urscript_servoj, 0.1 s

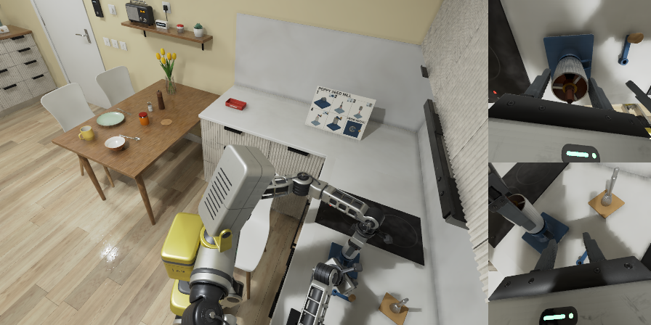R joints 60 14 -59 101 -149 78 40, 544 40 128, 66 35 -66, 47 -88 0, 50. L joints 94 22 -89 56 -88 94 0, 581 170 127, 0 0 -100, -56 -83 0, 69. Torso joints 439. Base. Camera 143 -414 1058, -6 74 -68, 99 13 6
servoj([1.0421, 0.2511, -1.0310, 1.7563, -2.6091, 1.3581, 0.6964]) # right
rq_move(140) # right
servoj([1.6447, 0.3842, -1.5535, 0.9808, -1.5405, 1.6474, 0.0082]) # left
rq_move(94) # left
set_torso([0.439])
set_base([0.000, 0.000, 0.0000])

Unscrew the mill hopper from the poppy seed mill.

servoj([1.6419, 0.3851, -1.5475, 0.9825, -1.5456, 1.6492, -0.4534]) # left
